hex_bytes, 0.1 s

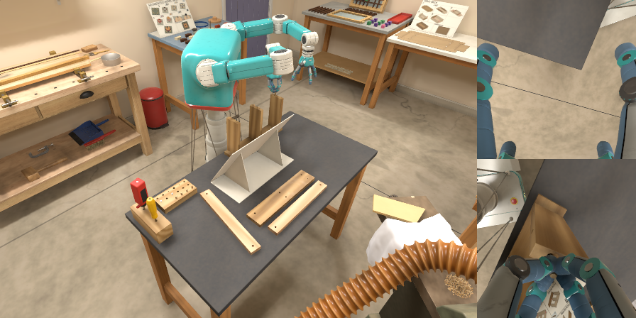R 209 781 1503, 13 99 -8, 49 -14 -86, 1, tips 0 -7 122, 4 0 121, 0 8 122, -12 0 124. L 382 760 1618, 1 100 -1, -95 0 -32, 126, tips 0 73 123, 73 0 123, 0 -73 123, -73 0 123. Base. Camera 1033, 0 65 76, 100 -1 0

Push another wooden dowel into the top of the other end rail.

7FD7FF82D7F180F801FFF800800800800800800800800800800800800800800800800800800000800800800800800800800800800800800800800800800
